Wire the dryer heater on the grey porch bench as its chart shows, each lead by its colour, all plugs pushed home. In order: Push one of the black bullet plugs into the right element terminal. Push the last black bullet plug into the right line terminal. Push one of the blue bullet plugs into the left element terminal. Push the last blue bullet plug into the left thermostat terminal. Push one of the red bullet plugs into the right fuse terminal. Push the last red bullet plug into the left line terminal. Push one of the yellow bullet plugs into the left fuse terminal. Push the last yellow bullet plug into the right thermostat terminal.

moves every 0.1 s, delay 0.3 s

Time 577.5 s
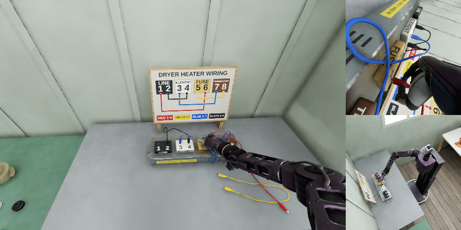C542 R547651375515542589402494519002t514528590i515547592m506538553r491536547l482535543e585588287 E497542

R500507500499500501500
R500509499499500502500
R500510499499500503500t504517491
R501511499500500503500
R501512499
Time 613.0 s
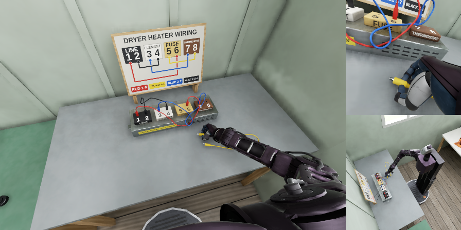C553 R537673349458591503509501600002t515527590i515548591m506537556r492533550l482533545e587599277 E485553

R493477501511487488500m500501498r500501498l500501499
R494478501512487487500
R494478501512487487500
R493478502512487487500
R492479502512487487500
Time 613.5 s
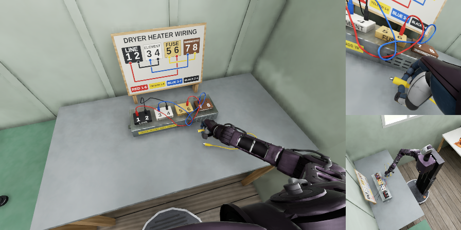C553 R535662350471595511493486599003t515527590i515548591m506537553r492535548l482535543e591595277 E485553

R492480503511488487500
R491481504511488488500
R490481505511487488500
R489482506512487487500
R488483507512487487500
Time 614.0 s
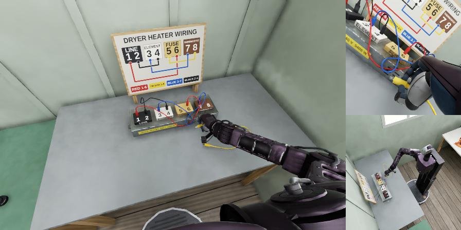C553 R533652352489596527468471590003t515527590i515548591m506538553r492535547l482535543e593592278 E485553

R488485509512487487500
R487486510512487488500
R486487510512487487500
R486488510512488487500
R486489512512488487500
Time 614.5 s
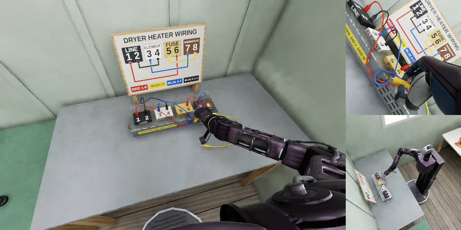C553 R528644356501590545442464573003t515527590i515548591m506538553r492535547l482535543e592590282 E485553

R486491512511487488500
R485492513511487488500
R485493513511487488500
R485494513512488487500
R485494513512488487500
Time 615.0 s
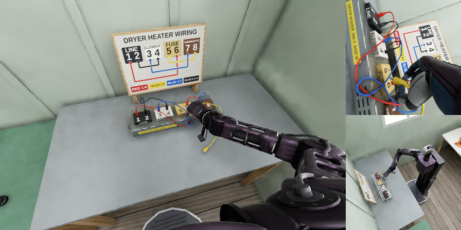C553 R522638363507578563421466551003t515527590i515548591m506538553r492535547l482535543e588590287 E485553

R486496514512487487500
R486498515512487487500
R486501515512487487500
R487504515512488487500
R489508514511488487500
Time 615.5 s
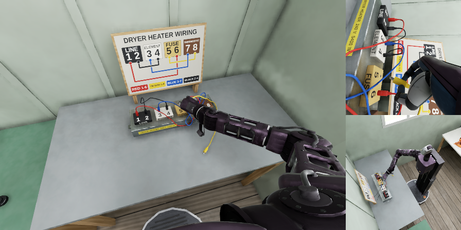C553 R515635370507562578406477526003t515527590i515548591m506538553r492535547l482535543e583590293 E485553

R491511513511488488500
R492514513509490490500
R492517513
R493513511
R496507505500500500500i501493497r500501500
